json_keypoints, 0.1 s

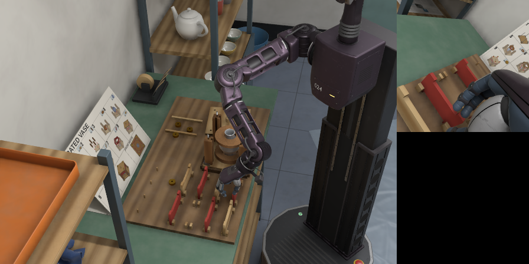R 511 -34 148, -1 0 -100, 82 -57 0, 20, tips 12 23 105, 20 56 105, 6 56 105, -9 34 56, -18 33 50. Base. Camera 1246 858 1468, -42 -61 -67, -80 60 -4
{"arm": {"points": [512.1, -33.6, 267.9, 494.9, -22.6, 147.9, 527.9, -45.4, 147.8], "thumb": [12.4, 23.0, 104.9], "index": [19.9, 55.6, 105.4], "middle": [5.5, 55.8, 105.5], "ring": [-8.6, 33.6, 55.6], "little": [-17.7, 33.2, 50.0]}, "base": [0.0, 0.0, 0.000]}

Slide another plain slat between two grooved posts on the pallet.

{"arm": {"points": [530.2, -17.8, 249.5, 517.4, -3.6, 129.4, 543.6, -33.8, 129.7], "thumb": [12.5, 22.9, 104.9], "index": [19.9, 55.9, 105.4], "middle": [5.5, 55.8, 105.4], "ring": [-8.6, 33.5, 55.5], "little": [-18.3, 33.2, 49.6]}}
